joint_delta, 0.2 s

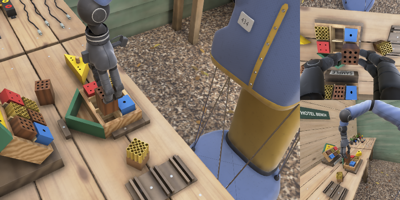R joints 128 32 -117 120 -69 25 87, 645 -125 173, 0 1 -100, 3 100 1, 46, tips 0 -34 177, 15 34 178, -15 34 178. Torso joints 599. Camera 899 483 797, -39 -57 -72, -83 56 1

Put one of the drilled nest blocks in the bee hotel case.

R495500500501502495506485t500514497i500490497m500490497
